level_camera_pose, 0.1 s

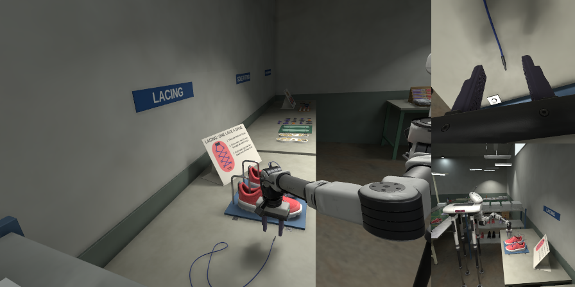R 165 582 670, 1 100 1, -86 0 51, 47. Base. Camera 639, -3 32 95, 100 9 0
R541645417501600501414500551047 B500500500

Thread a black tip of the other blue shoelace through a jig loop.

R541650417500600500415500552016
